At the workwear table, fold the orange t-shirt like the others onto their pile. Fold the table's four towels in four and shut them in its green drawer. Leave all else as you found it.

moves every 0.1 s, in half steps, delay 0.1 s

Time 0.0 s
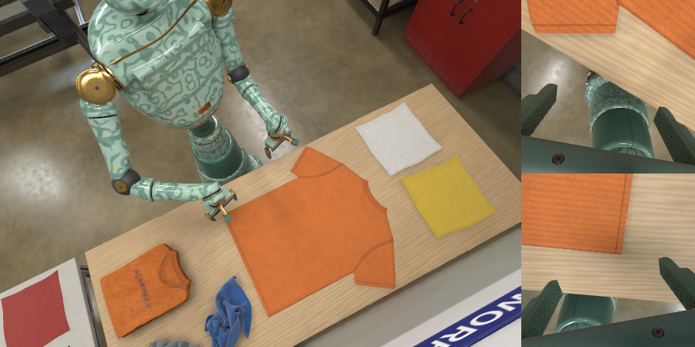C569 R439797323500600501429501429110e368728331 L495808394499600500429499429110e457751455

hold
Le516500510
Le543500524
Le560496533
Le568490531
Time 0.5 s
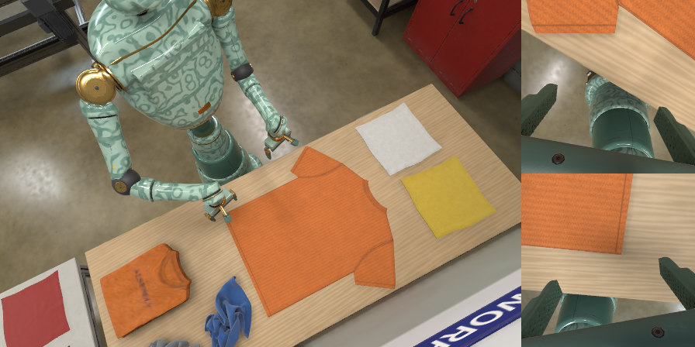C569 R439797323500600501429501429110e368728331 L495808394500600500429500429110e464751459

L498500501e571484528
Le572478525
Le572474521
L498498501e571470514
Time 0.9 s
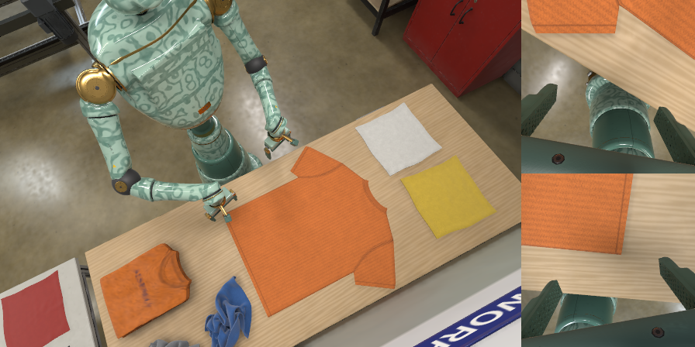C569 R439797323500600501429501429110e368728331 L495808394500600500429500429110e479746464

Le569464509
L499500503e568460503
Le564458498
Le559456494
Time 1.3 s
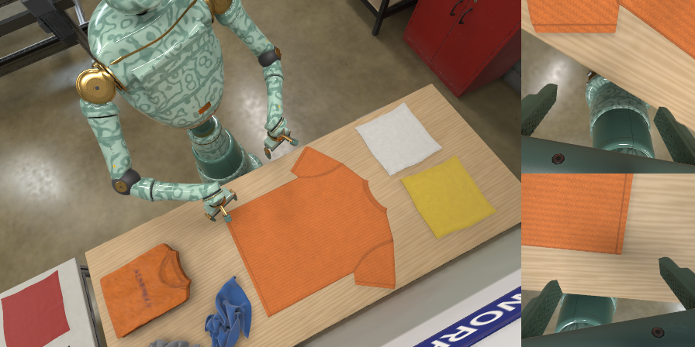C569 R439797323500600501429501429110e368728331 L495808394500600500430500429110e494738465

L498498501499500503500e555452489
Le550452485
R488486503500502500500 L507484505501502502500e548452490
R462456505500506500500 L522450514e545452511
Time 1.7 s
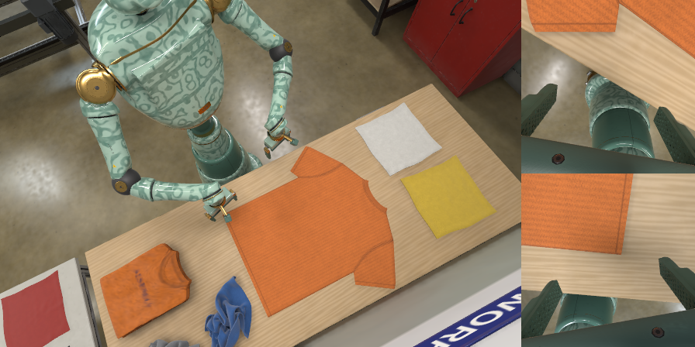C569 R438796323500600501429501430110e367728330 L496807394500600500429500429110e505728463

R441430506500508500500 L535420521501504502500
R433420508500510500500 L538408524500506500500
R433420508500510500500 L538408524500506500500
R435422507501510502500 L542408522
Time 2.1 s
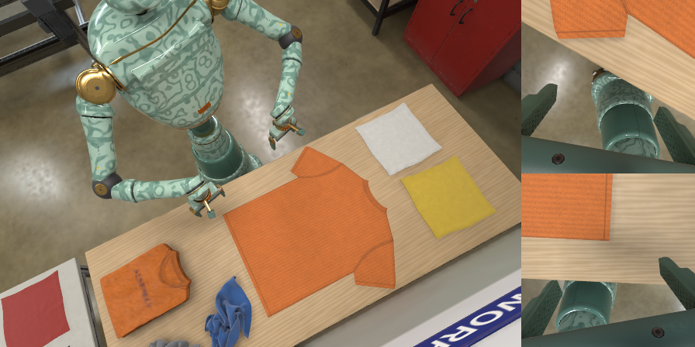C569 R424779325501600500424501434110e352719325 L503788399500600500427500432110e513718469

R435422507501510502500 L542410522501504502500
R433420508501510502500 L543408524501506502500
R431420509503510501500 L543408524502506499500
R433420508501510502500 L540408523502506499500
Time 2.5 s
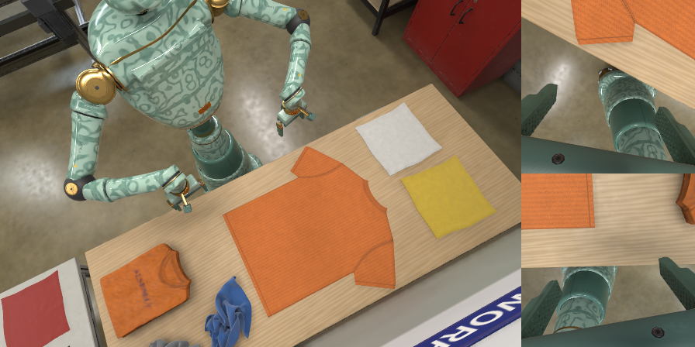C569 R410763326501600500420501440110e338706321 L513769404500600500425500434110e520707476

R433420508501510502500 L540408523
R433420508501510502500 L542408522500504500500
R433420508501510502500 L543408524500506500500
R433420508503512501500 L543408524
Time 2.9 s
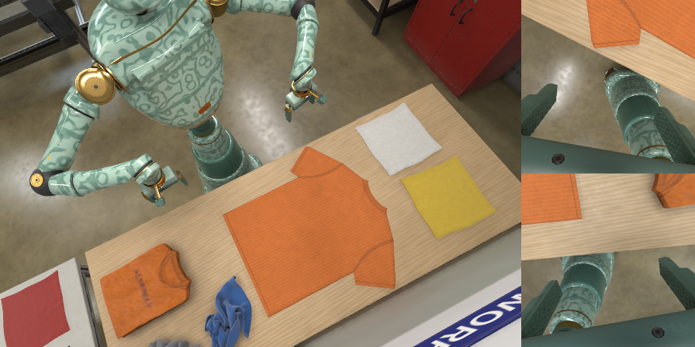C569 R396745328500600499416500446110e324690322 L521749409500600499422499437110e523695482

R433420508503510501500 L542408522502504499500
R433420508501510502500 L542406522502506499500
R433420508501510502500 L542408522500506500500
R433418508501510502500 L543410524500504500500
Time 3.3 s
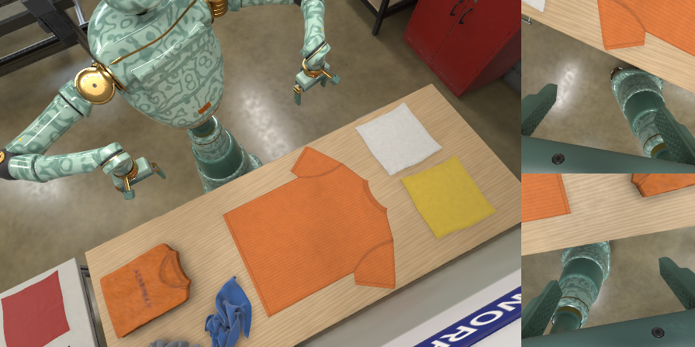C569 R382728329500600500412500453110e309671331 L530729414500600499420500440110e525685486

R443430505503508501500 L535424521502504499500
R470464501502506499500 L517458512
R492490497 L505488502
R500500496501500502500 L501500497500500500500
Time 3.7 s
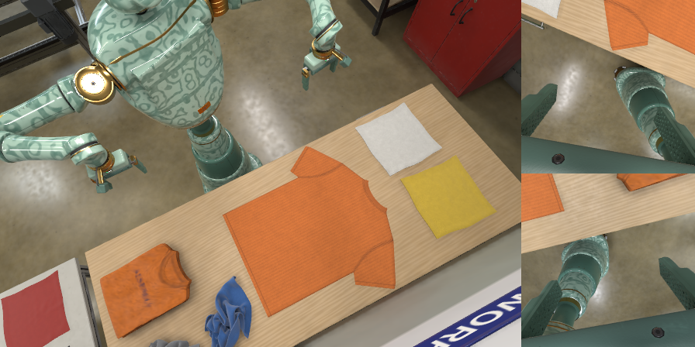C569 R374719330500600500410500457110e302662340 L535719417500600500419500442110e525679487

hold
hold
hold
hold
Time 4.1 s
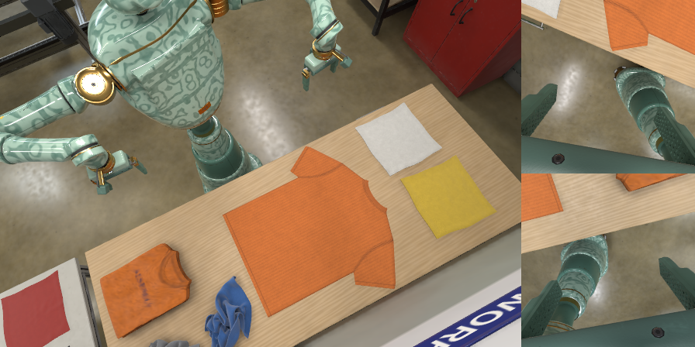C569 R374719330500600500410500457110e303662339 L535719417500600500419500442110e525679487

hold
R500500500 L500500500
hold
hold
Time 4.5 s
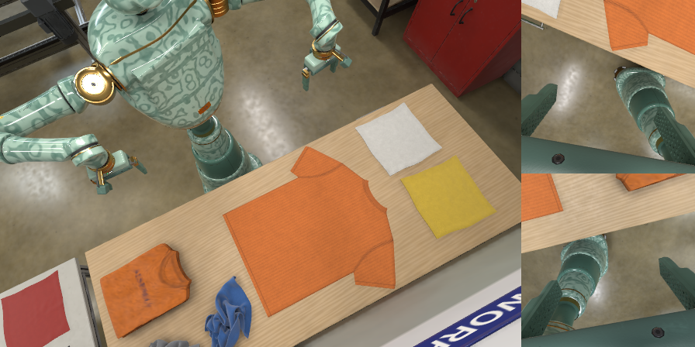C569 R374719330499600500410500457110e303662339 L535719416500600500419500442110e525679487

R493522486500498500500 L498502496496504497500
R488544466500496500500 L497504490493506495500
R485554456500496500500 L497506488491508495500
R486552453497496499500 L496506487490508494500
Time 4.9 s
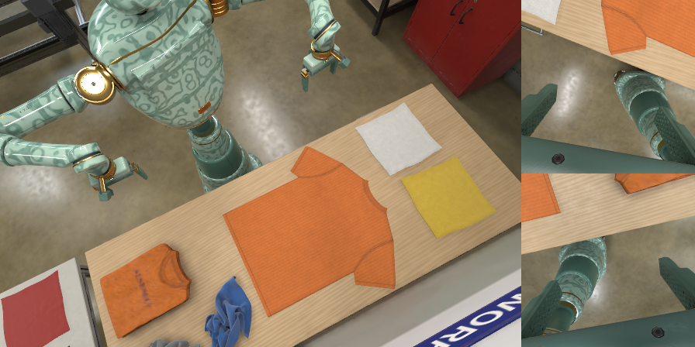C569 R372727324499600501411500455110e302663339 L534720415503600495417500445110e525681488

R487552455497494499500 L498508487490508494500
R485554460 L497508490490508494500
R477564480500494500500 L497508490491506495500
R469576500500492500500 L495506489491506495500
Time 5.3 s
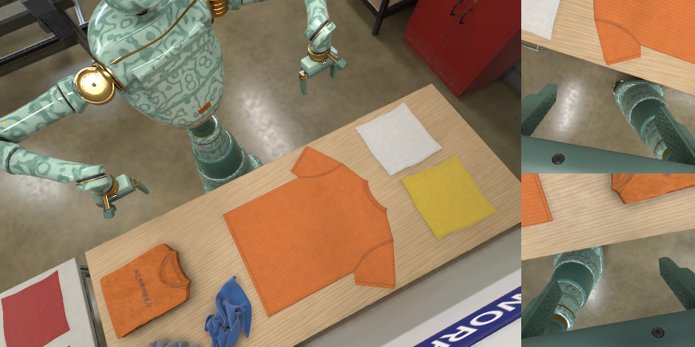C569 R369740317500600501413500451110e303664338 L534722412507599488414500450110e524683489

R462582509497494499500 L493506490491508495500
R461580512497494499500 L493508490491508495500
R463580511498494501500 L493508490491508495500
R465580510500494500500 L495508489491508495500
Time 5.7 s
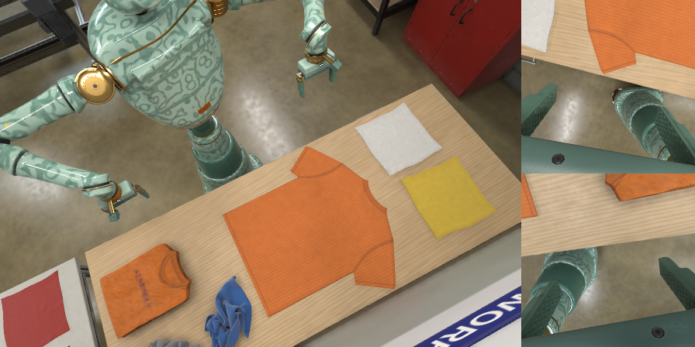C569 R361758319500600500415500447110e303665339 L533724410509598481411500455110e524686491

R463580511500492500500 L495508489489508496500
R463580511500492500500 L495508489489506496500
R463580511500494500500 L494508492491506495500
R462578514498494501500 L493508490491508495500
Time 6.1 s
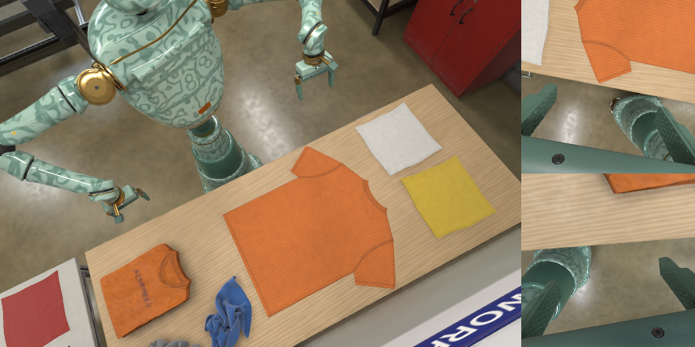C569 R353776321500600501418500443110e304669336 L532726408511596474409500459110e523688493

R454566533498494501500 L493506490491508495500
R444554554500492500500 L494506492492506497500
R440548564499492498500e492502506 L495506494492504497500
R439546567499492498500e494508505 L495506494492504497500
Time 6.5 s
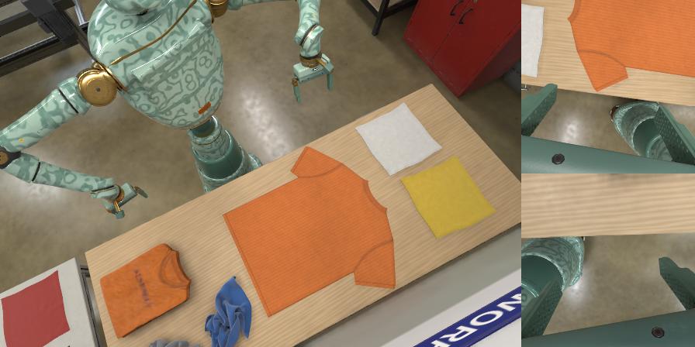C569 R342789331500600500421500438110e305672335 L530727405513594468407500464110e522689495

R440546564500492500500e496518502 L494506492492506497500
R439548563500492500500 L496508491493506499500
R439548563500492500500 L496506491493506499500
R440548564500492500500 L494506492492506497500
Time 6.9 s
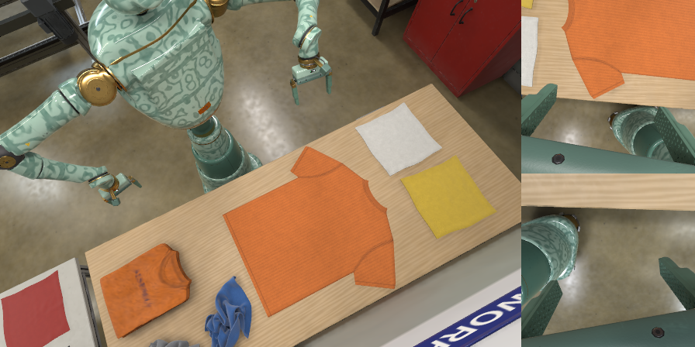C569 R328800345500600500425500434110e305677335 L529729404512592462405499468110e521691496

R440550564498492501500 L494506492492506497500
R440548564500492500500 L494506492492504497500
R439548563500492500500 L494506492494504496500
R444544558500492500500 L497506493495506498500
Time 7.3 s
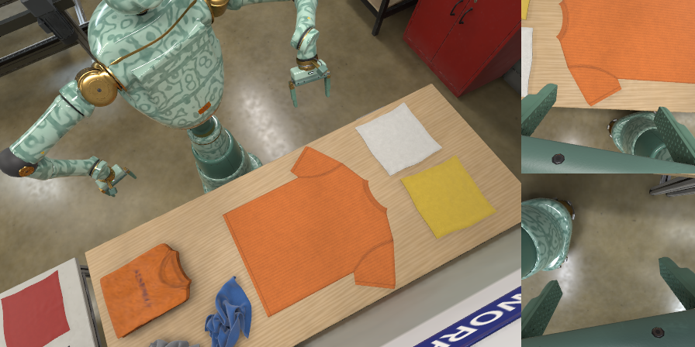C569 R315810359500600500429500430110e309688333 L528730402513589457404500471110e521692497

R467528538 L497504495496504500500
R489508514
hold
hold
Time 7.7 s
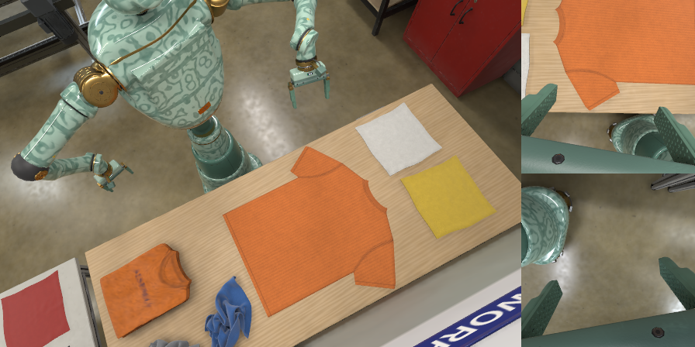C569 R311814364500600500430500428110e310693333 L528731401513588455404500473110e520693498

hold
L498498501
B500503497
B502510489
B504521478
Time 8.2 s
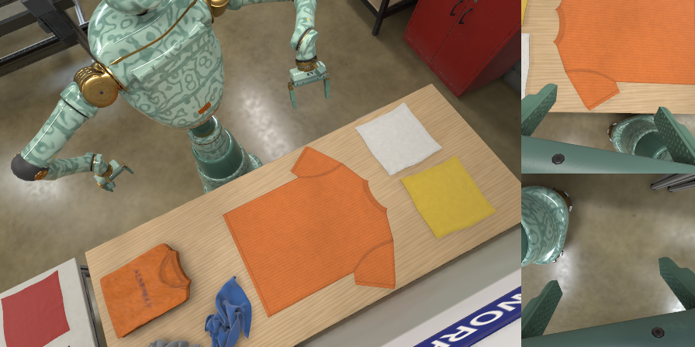C569 R311814365500600500430500429110e310693336 L528730401512588455404500474110e523693497

B505531468
B506539459
B508545453
B509549449
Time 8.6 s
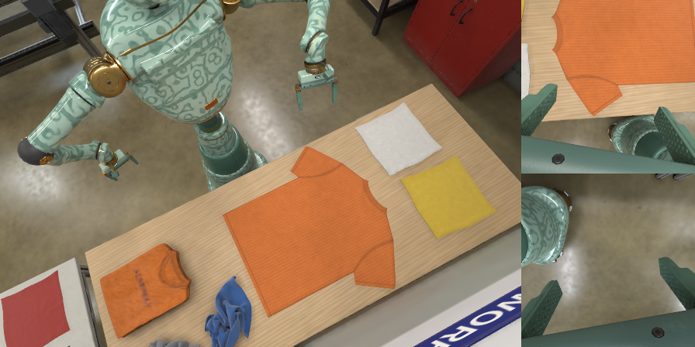C569 R316814383500600500423500437110e312693356 L536731396507588454401500484110e543693492

B509549449
B509546452
B508541457
B506533465
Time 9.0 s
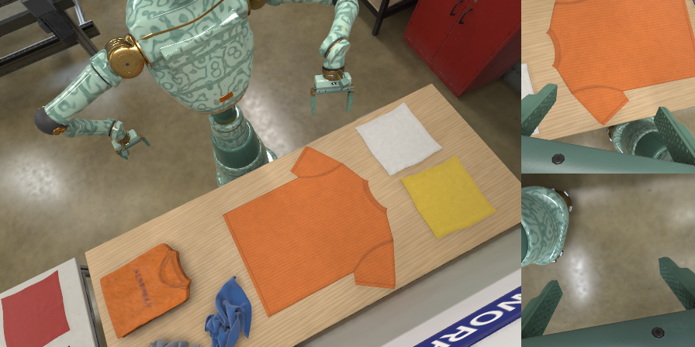C569 R327814407500600500414500449110e319693380 L547731388500588453400500499110e566693482

B504523475
B502513487
hold
hold
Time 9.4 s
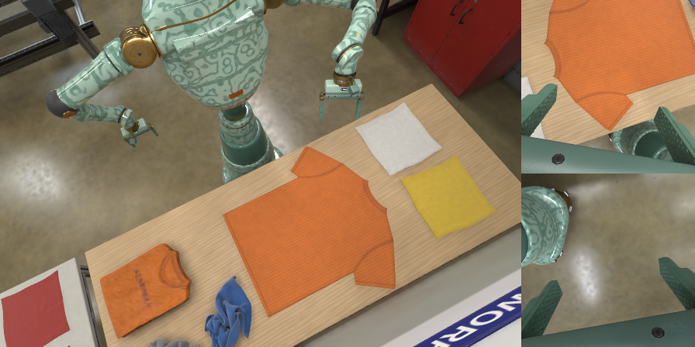C569 R333814417500600500411500454110e322693388 L551731384497588453400500505110e574693478

hold
hold
hold
hold
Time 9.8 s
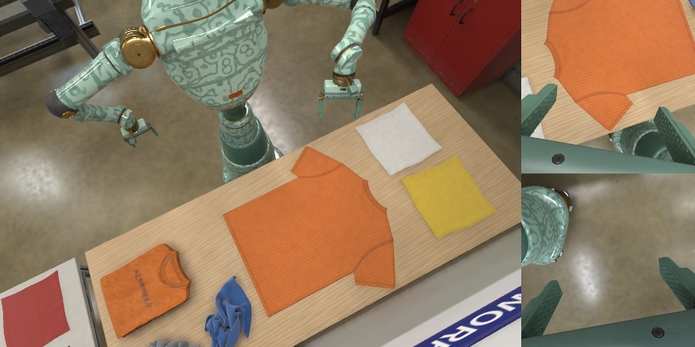C569 R333814417500600500411500454110e322693388 L550731384498588453400500505110e574693478

hold
hold
R500502500 L500502500
R500510500e496510506 L500512500e500512500
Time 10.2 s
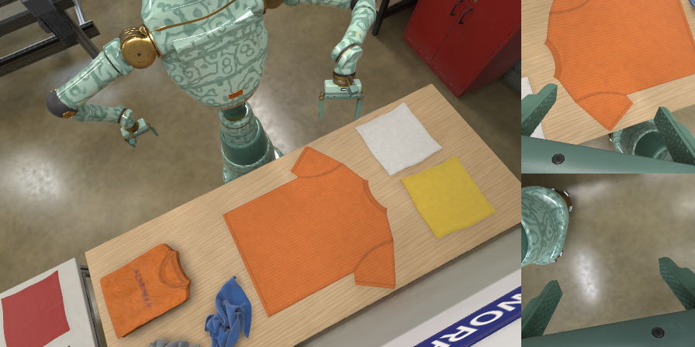C569 R332814417500600500411500454110e322693388 L550731384498588453400500505110e574693478

R501522502e494520510 L500524500e500524500
R500532500e494530510 L500532500e502534499
R499542498e496540506 L500540500e502540499
R500550500e498548505 L500550500e501546502
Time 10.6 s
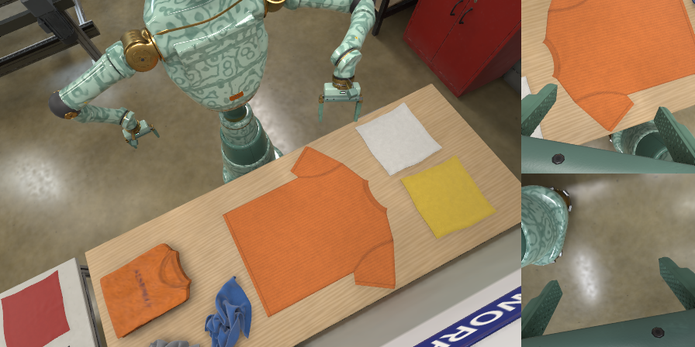C569 R332820417500600500411500454110e321700390 L550737383498588453400500505110e574700478

R501552502e500550504 L500552500e501546502
R500544500e499544503 L501546502e500542500
R500540500e499540503 L501542502e502542499
R498544501e499542503 L500544500e502542499
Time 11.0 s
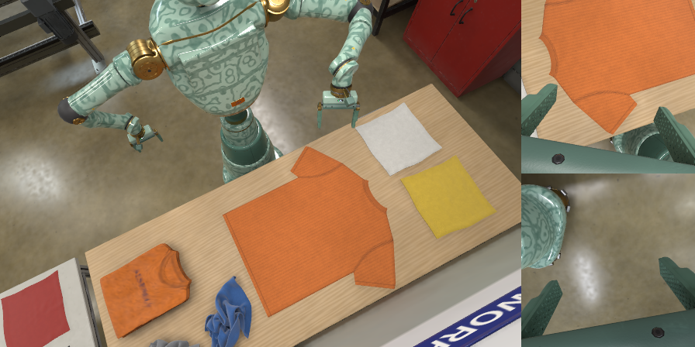C569 R332831417500600500411500454110e321710391 L550748384498588453400500505110e574710478

R500542500e499542503 L500542500e502542499
R500540500e498540501 L500540500e502542499
R500540500e500542500 L500542500e502542499
R500542500e500542500 L500542500e502542499
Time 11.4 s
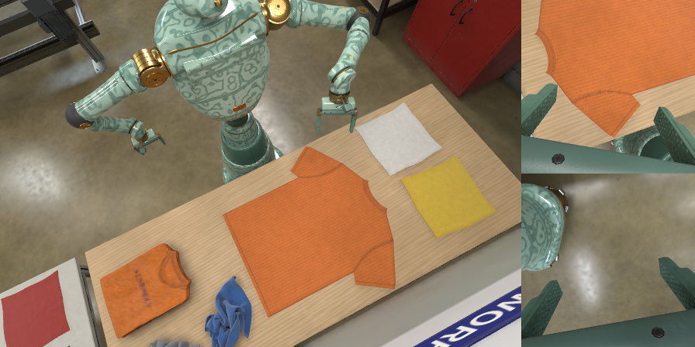C569 R332840417500600500411500454110e321719391 L550757383498588453400500505110e574719478

R500542500e500542500 L500542500e502542499
R500542500e500542500 L500542500e502542499
R500540500e500540500 L500540500e502540499
R501536502e500538500 L498538501e504538498
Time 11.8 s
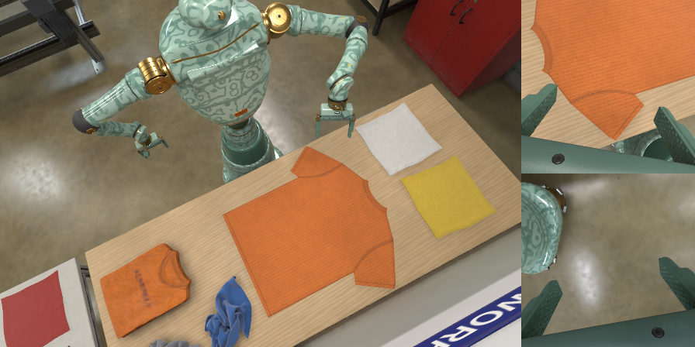C569 R332849417500600500411500454110e321729391 L550766383498588453400500505110e575728477

R500540500e500540500 L498538501e504540498
R500542500e500542500 L500540500e504542498
R500540500e501542497 L501540502e504540498
R500534500e500536496 L501534502e504540498
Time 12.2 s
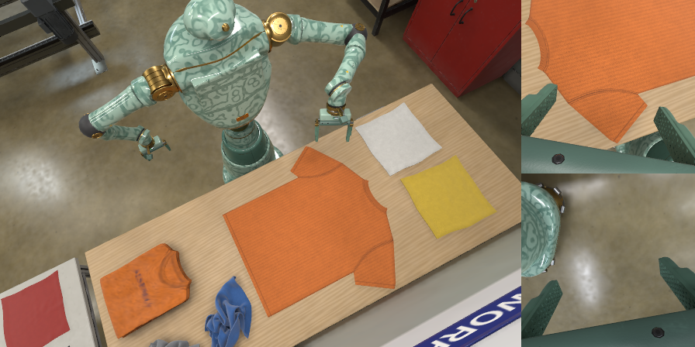C569 R332858417500600500411500454110e321738391 L550775383498588453400500505110e576737477

R500526500e498528496 L500524500e504534498
R500516500 L500514500e503516496
Le500506500
hold
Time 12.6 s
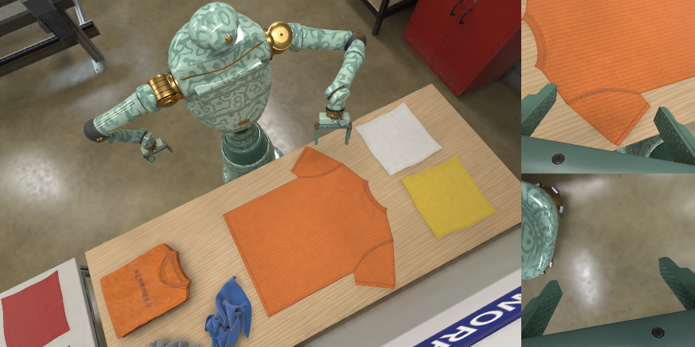C569 R332863417500600500411500454110e321741390 L550780383498588453400500505110e576741477

hold
hold
L500500500
R507490492500500500496 L497504504500498500496
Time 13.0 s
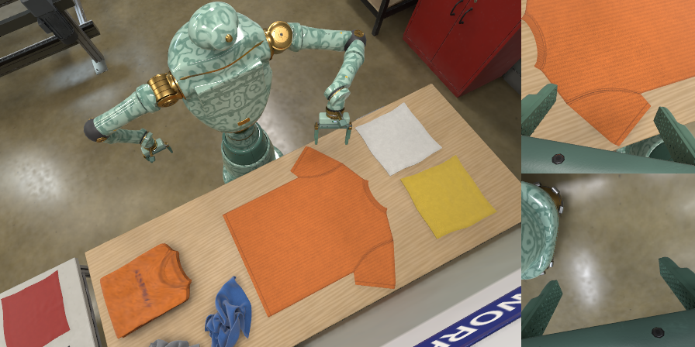C569 R332863417500600500411500454110e321741390 L550780384498588453400500505110e576741477

R527468469497500499500 L493514508500494500500
R543450450494500496495 L489526510502490499491
R548444443494500496500 L487528511503490501500
R550444443494502496496 L486528513501490502487
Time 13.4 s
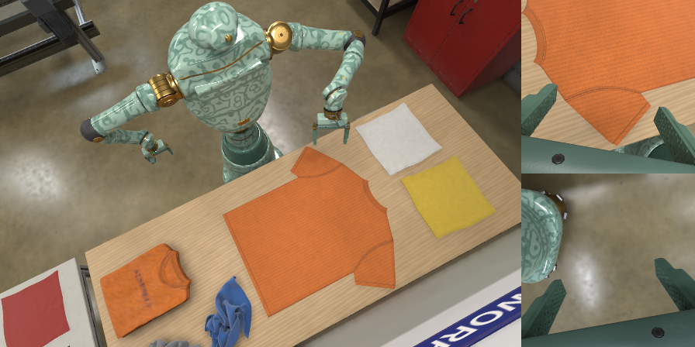C569 R339855409501600497411500454101e321733386 L548783385500589454400500500107e576743477

R549444445494502496500 L487528515500490500500
R551442444494500496496 L486528513502488499496
R551442444494500496500 L486526511502488499500
R550444443494502496496 L486528513500490500496
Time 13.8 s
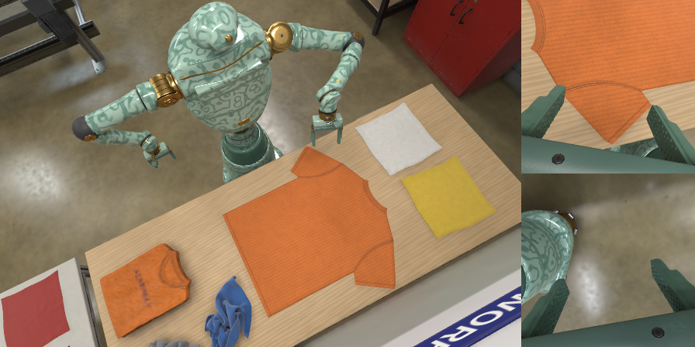C569 R350843397503600493411500455093e323721382 L545789388504589455400500491093e575745478

R550444443494502496500 L487528515501490502500
R550442443494500496495e516448483 L486526513503490501495
R550442443494500496500e522452481 L486528513502490499500
R550444443494502496496 L486528513502490499496
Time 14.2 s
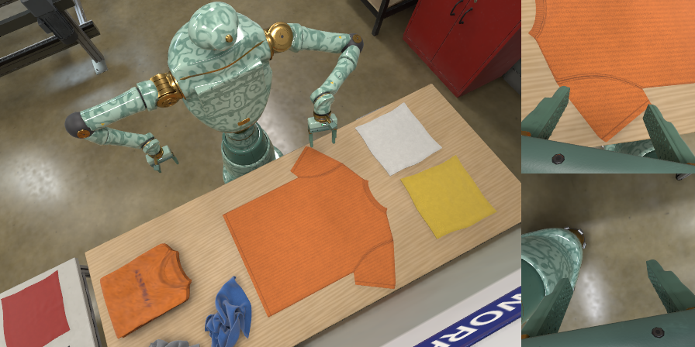C569 R360830385505599489410500456084e326710378 L543796391507590456401500483084e574748478

R550444443494502496500 L486528513502488499500
R553456443493500495496 L486530513500490500496
R563486447491500495500 L487536515501492502500
R573512449491500495495 L488540517501492502495
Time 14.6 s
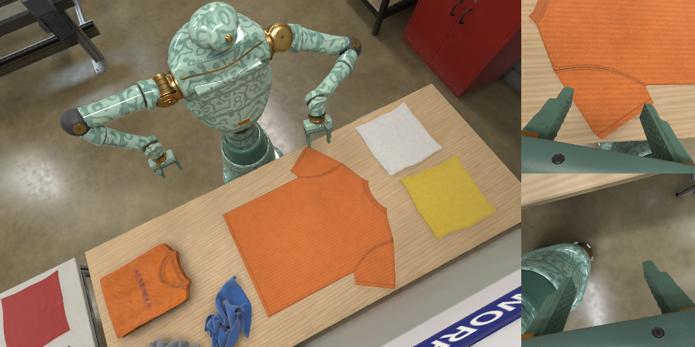C569 R372820372508598484410500456076e329706376 L540802394511590457403500476076e573751478

R574524451491500495500 L486542518500492500500
R574524451491500495496 L486542518500494500496
R574522451492500497500 L488542517500494500500
R575522448492500497495 L488544517500494500495
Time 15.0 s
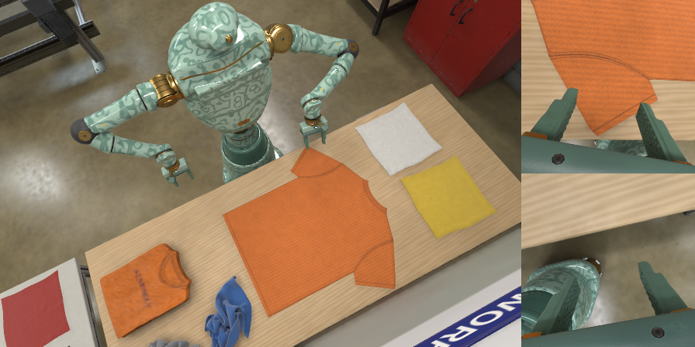C569 R388825362510597478410500456067e323733381 L537812397513590458404500471067e571756480

R573522449491500495500 L488544517502494499500
R576524450491500495496 L488542517502492499496
R578524451491500495500 L488542517500492500500
R578522451489500496496 L487544520500494500496
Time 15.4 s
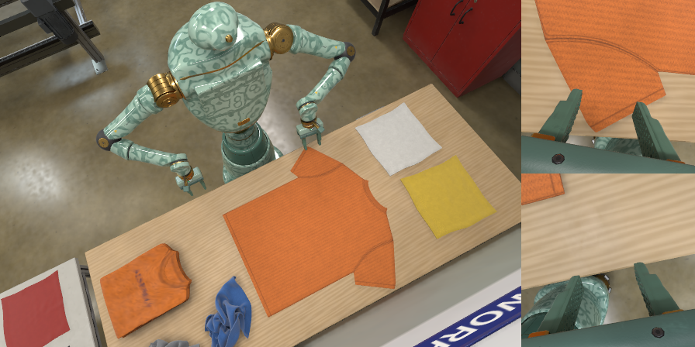C569 R404830351513595473410500456058e331763386 L535821401515590460406500465058e569761481

R576522450489500496500 L487542520500494500500
R576522450491500495495 L488542517501494502495
R576522450491500495500 L488542517501494502500
R576522450491500495496 L488544517500492500496
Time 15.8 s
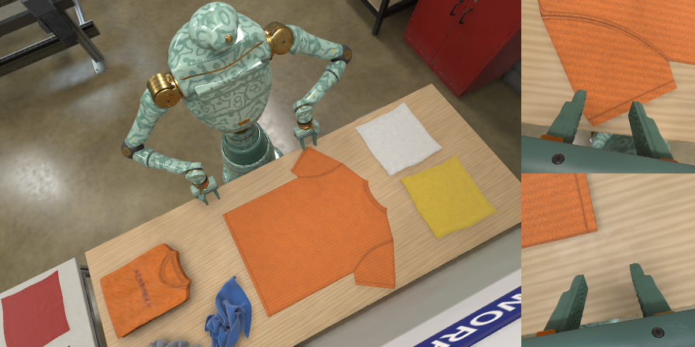C569 R421835340516593468410500456049e347779384 L532831404517591461408500461049e566766482

R573522449489500496500 L488542517500492500500e487520502
R561518457491500495500 L489536514500494500500e491514500
R533510477 L493518508
R508502494
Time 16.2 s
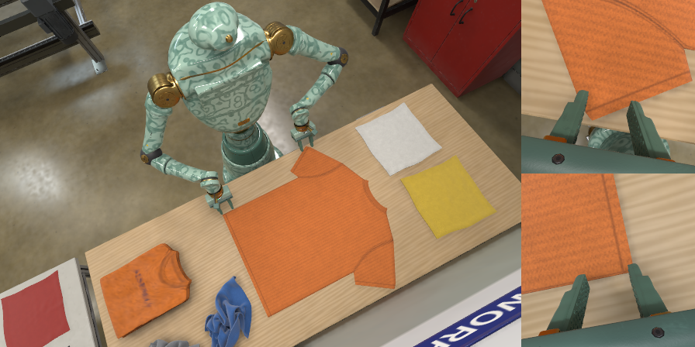C569 R435839330519591463410500456045e360785381 L530839407518591462410500456045e564769482

hold
R498500501498500501500
hold
hold
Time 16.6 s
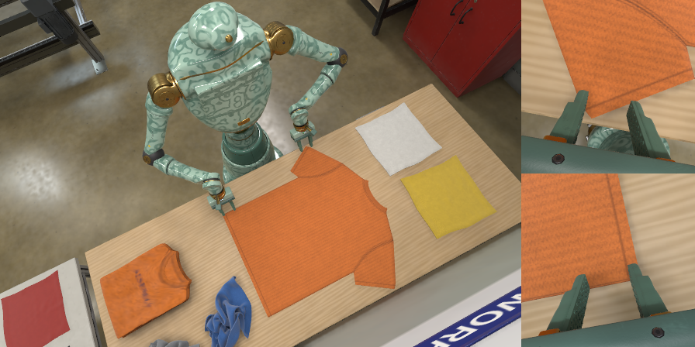C569 R435839330518591462410500456045e360785382 L529839408518591462410500456045e564769483

hold
hold
L502500499
hold
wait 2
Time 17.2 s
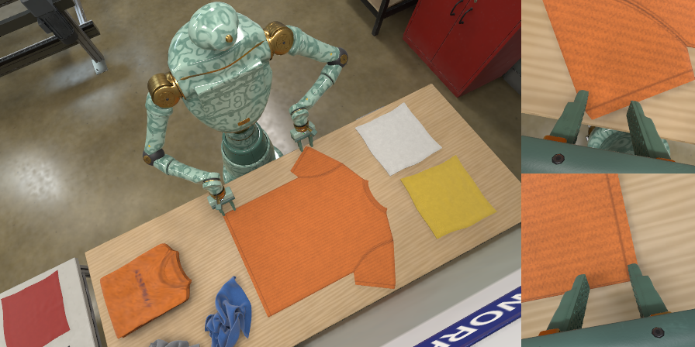C569 R435839330518591462410500456045e360785382 L530839408518591462410500456045e564769482

R502508499 L500508496
R505516496 L502518490
R506520495 L504520489
R506520495 L504520489
